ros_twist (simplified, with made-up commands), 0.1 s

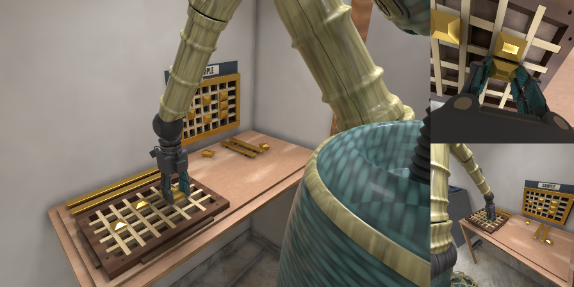R 612 -140 59, 0 -1 -100, -22 -98 1, 49. Camera 96 336 533, 55 -73 -41, -81 -59 -3

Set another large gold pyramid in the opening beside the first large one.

twist: {linear: {x: 0.001, y: 0.000, z: -0.020}, angular: {x: 0.00, y: 0.00, z: 0.00}}
gripper: {position: 0.039}
